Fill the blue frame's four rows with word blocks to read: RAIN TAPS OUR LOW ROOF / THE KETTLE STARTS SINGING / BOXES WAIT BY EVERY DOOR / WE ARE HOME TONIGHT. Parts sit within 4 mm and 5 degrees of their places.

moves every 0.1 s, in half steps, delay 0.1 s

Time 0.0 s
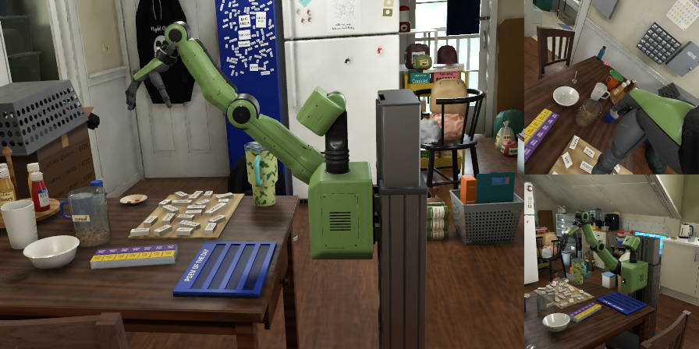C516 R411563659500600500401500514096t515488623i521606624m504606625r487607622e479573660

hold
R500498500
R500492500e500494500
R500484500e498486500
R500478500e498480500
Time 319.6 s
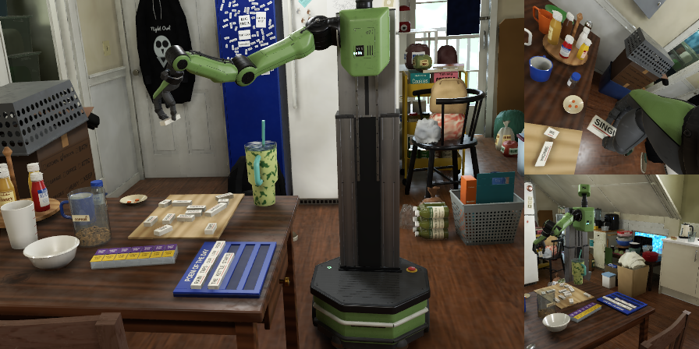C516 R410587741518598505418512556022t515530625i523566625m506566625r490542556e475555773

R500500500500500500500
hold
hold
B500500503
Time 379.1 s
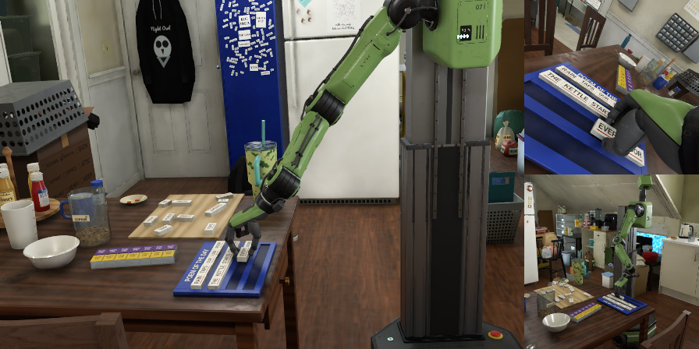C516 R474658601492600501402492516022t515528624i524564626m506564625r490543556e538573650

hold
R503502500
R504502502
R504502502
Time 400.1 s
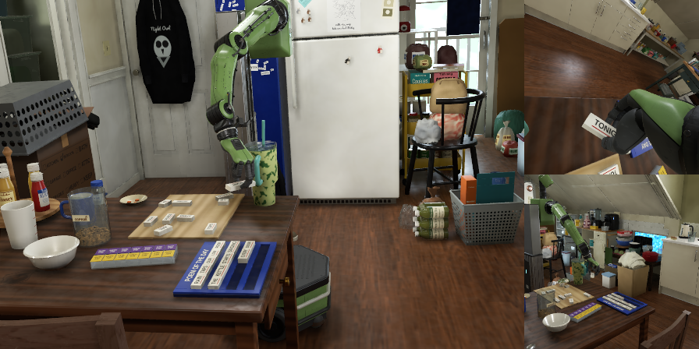C516 R472629666485599508564516425022t516528625i524565626m506565625r490543556e470531733

B560497449
B565497446
B569496442
R500500500 B572496441
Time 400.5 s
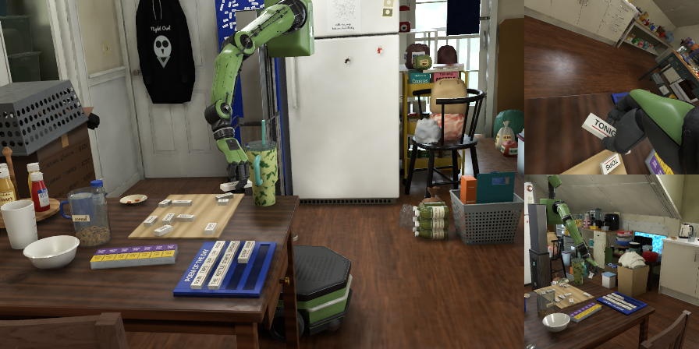C516 R469629666487599510551516415022t515528625i524565626m506565625r490543556e479531733

B574496438
B575496438
B576495436
B576495436
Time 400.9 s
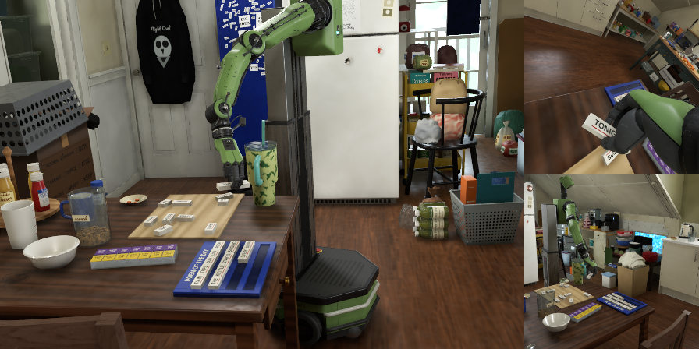C516 R466629666488599513537516409022t515528625i524565626m506565625r490543556e485531731

B575495438
B572496442
Rt500514496 B569496443
B565496446
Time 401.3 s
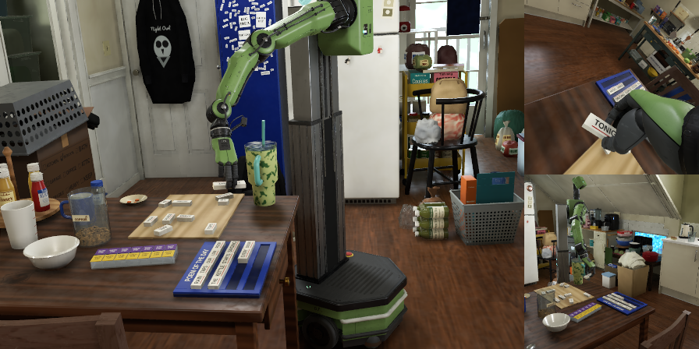C516 R463629667491599515518516403022t515528625i524565626m506565625r490543556e496531727

B561497449
B556497455
B550498459
R500500500 B544498463
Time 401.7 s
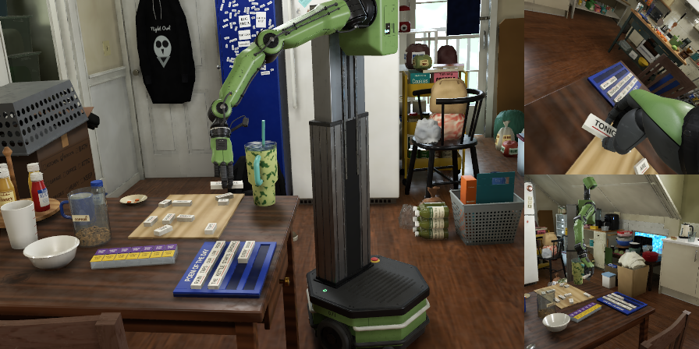C516 R461629668493599516506516401021t514529625i524564626m506565625r490543556e500531724

B537498470
B530499476
B522499484
R502498500 B513499490
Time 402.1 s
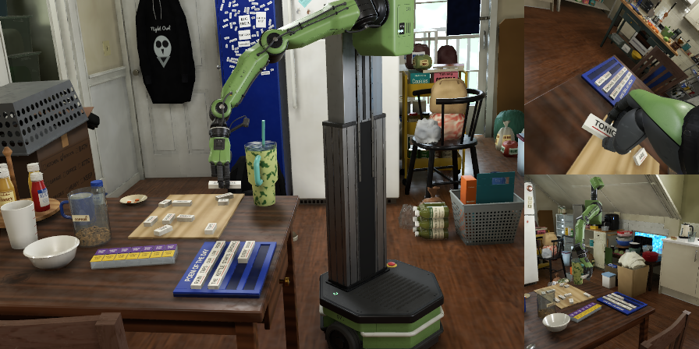C516 R460629669495599516496516401021t514529625i524564626m506565625r490543556e505531720

hold
hold
R498500502
Rt502514496i498492497
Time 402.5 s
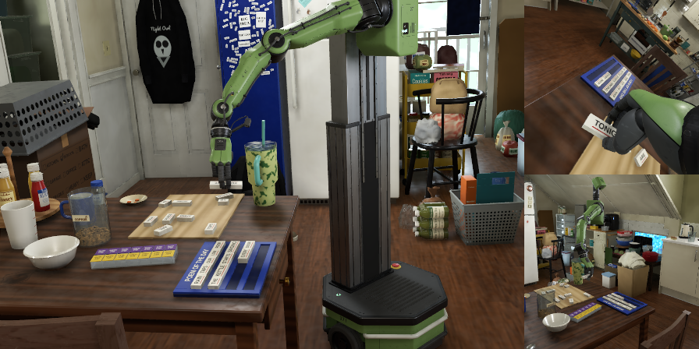C516 R461629668495598517495516401021t514529625i524564626m506565625r490543556e505531719

hold
hold
hold
hold
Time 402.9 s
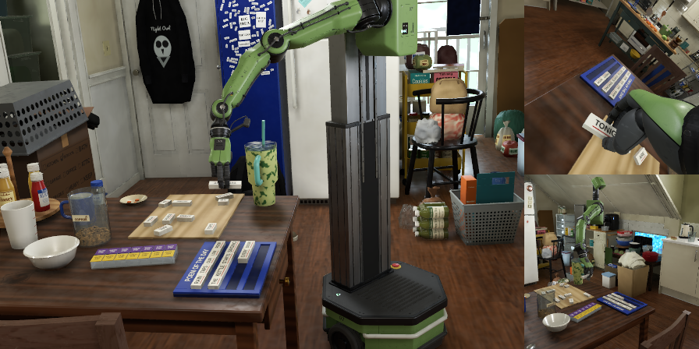C516 R460629669495599516494516401021t515528625i523564625m506565625r490543556e505531720

B502500498
B509500493
B519500485
B530500479
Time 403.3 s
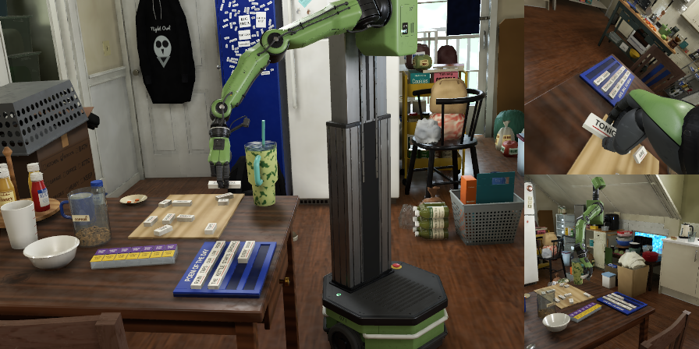C516 R459629670495599516493516401021t515529625i523564625m506565625r490543556e505531720

R502500498 B539499474
B548499466
B555498458
R500500500 B562498453
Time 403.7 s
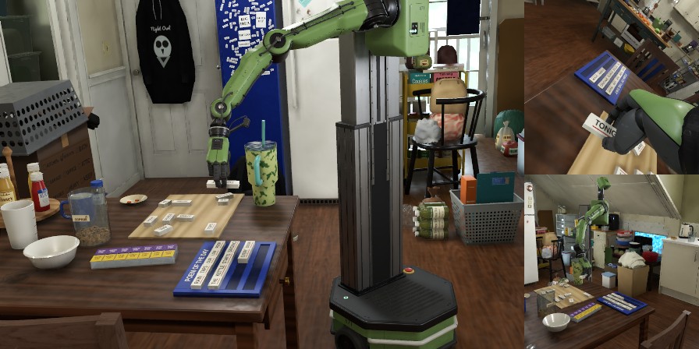C516 R458629671496599517485516402021t515529625i523564625m506565625r490543556e508531717

B566497447
B570497444
R500500500 B572497441
B573497442
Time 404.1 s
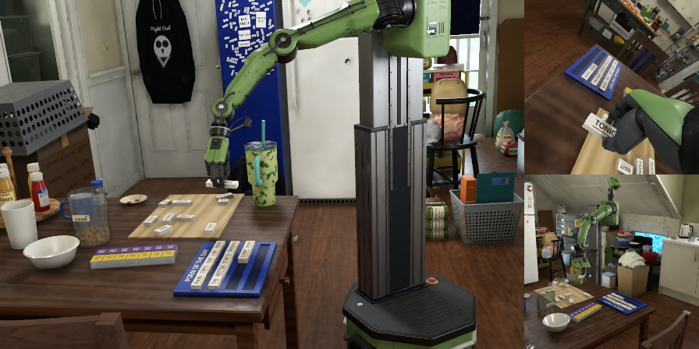C516 R457629672499599517471516406021t515529625i523564625m506565625r490543556e513531710

B571496441
B568496442
B564497447
B559497453
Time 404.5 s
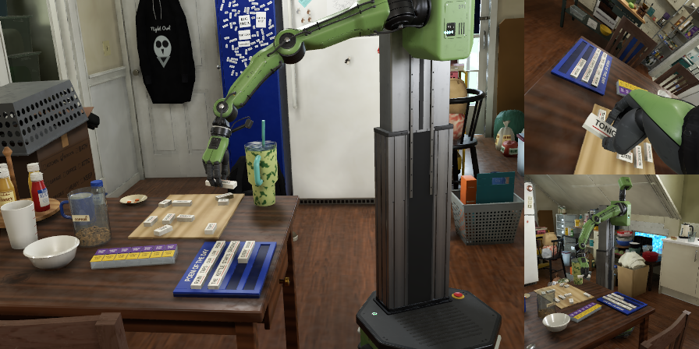C516 R456629674502599517455516412021t515529625i523564625m506565625r490543556e517531702

B553498458
R500500500 B544498464
B535499472
B526499479
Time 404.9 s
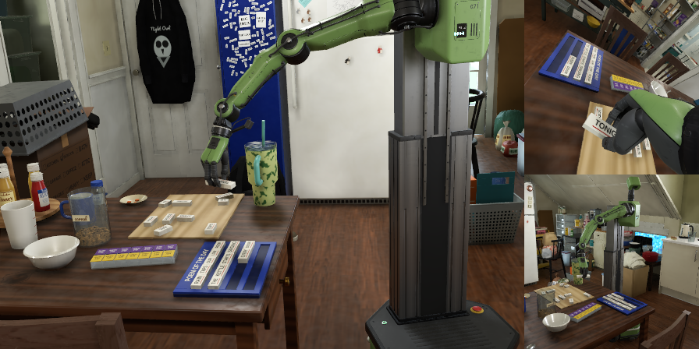C516 R455629674504598517445516418021t515529625i523564625m506565625r490543556e520531694

R499498503 B516500488
R502498499
hold
hold
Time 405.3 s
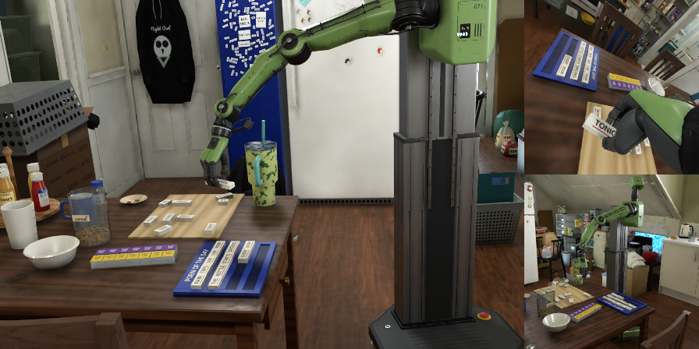C516 R455629673505598517441516421021t515529625i523564625m506565625r490543556e520531691

R499500503
hold
hold
hold
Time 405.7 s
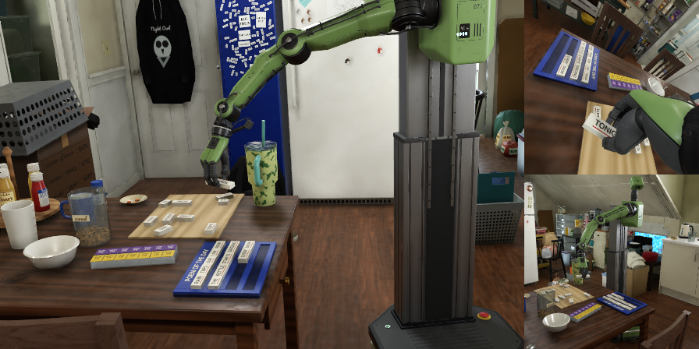C516 R455629674505599516441516421021t515529625i523564625m506565625r490543556e520531692

hold
R500512486496506505500
R498526468493514512500
R498540451489522517500
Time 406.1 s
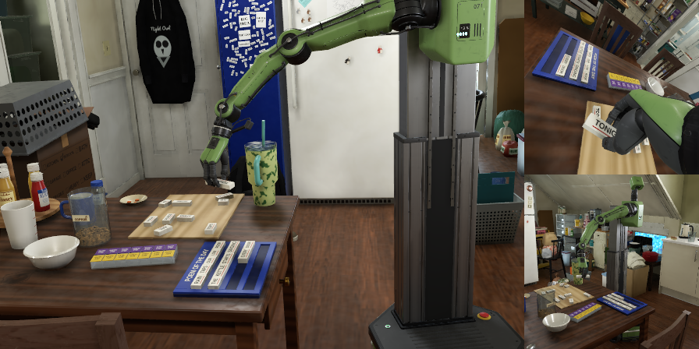C516 R455630673503599515439513422021t515528625i523564625m506565625r490543556e521533692

R500544442488526518500t500514496i499492498
R503542436486530519500
R506540433486532519500
R511534430488532518500
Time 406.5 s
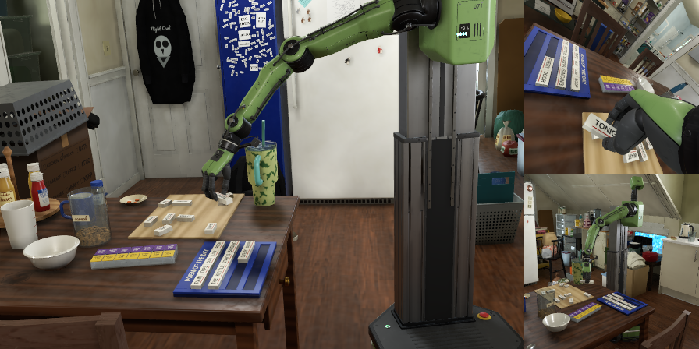C516 R455638662494600508426501433021t514529625i523564625m506565625r490543556e523538692

R516530430488532515500
R519524427490532514500
R524522428489534512500
R529518428489536509500
